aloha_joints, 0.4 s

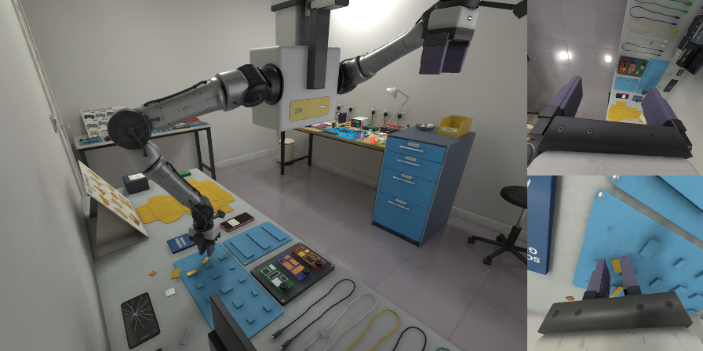R joints -37 80 -48 115 8 -34 -51, 41 -450 841, 0 0 -100, 80 60 0, 21. L joints 117 6 -92 76 116 -97 71, 508 -52 1435, 0 0 -100, 0 -100 0, 94. Torso joints 529. Base. Camera 752 -704 1449, -74 54 -40, 59 80 -2
[2.041, 0.104, -1.614, 1.322, 2.024, -1.691, 1.235, 1.00, -0.651, 1.388, -0.839, 2.009, 0.135, -0.591, -0.884, 0.22, 0.529, 0.000, 0.000, 0.000]

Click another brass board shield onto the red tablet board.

[2.041, 0.105, -1.614, 1.322, 2.024, -1.691, 1.235, 1.00, -0.604, 1.319, -0.858, 1.930, 0.173, -0.576, -0.958, 0.22, 0.529, 0.000, 0.000, 0.000]
